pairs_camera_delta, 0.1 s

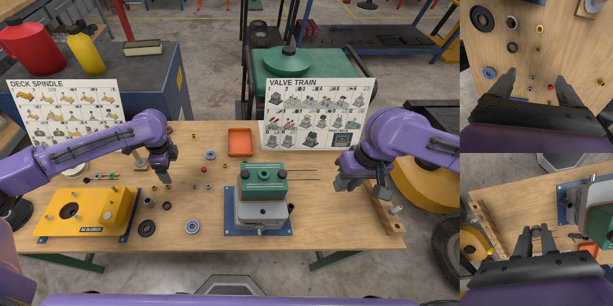R 301 85 534, 1 60 80, -100 1 0, 22. L -206 55 687, 0 60 80, -1 -80 60, 80. Base. Camera 715, 0 -60 -80

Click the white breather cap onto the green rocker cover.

R: position x=-71 y=-26 z=-13 rotation rx=+0.1 ry=-0.5 rz=+0.4 grip=-22 | L: position x=+0 y=+0 z=+0 | base forward=+0 left=+0 turn_left=+0.0
